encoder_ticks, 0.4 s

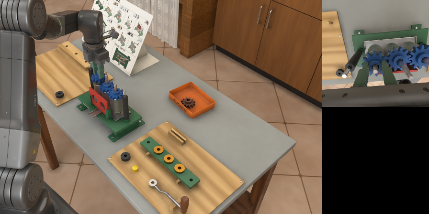R joints -34 43 70 0 68 40, 569 261 177, -1 0 -100, -12 -99 0, 27. Torso joints 443. Base. Camera -76 -620 994, 55 48 -68, 66 -75 1
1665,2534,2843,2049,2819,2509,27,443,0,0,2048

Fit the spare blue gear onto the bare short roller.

1665,2542,2850,2049,2802,2509,1,443,0,0,2048
